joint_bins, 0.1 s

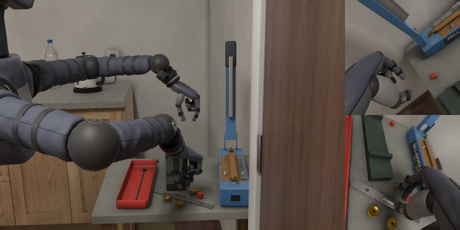R joints 83 43 -96 105 -113 45 -156, 541 -80 50, 1 1 -100, 69 73 2, 11, tips 15 34 125, 24 60 125, 6 60 125, -10 40 66, -21 40 59. L joints 87 57 -83 95 73 -61 28, 622 275 151, 0 0 -100, -97 24 0, 12, tips 15 -28 124, 16 -66 125, 6 -44 74, -10 -40 66, -21 -39 60. Torso joints 679. Base. Camera 374 -1163 525, 13 96 -24, 99 -14 -2

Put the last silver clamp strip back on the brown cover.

125 127 127 126 124 125 129 28 128 128 128 128 128 128 128 128 128 128 128 128 128 128 128 128 128 128 128 128 128 128 32 128 128 128 128 128 128 128 128 128 128 128 128 128 128 128 128 128 128 128
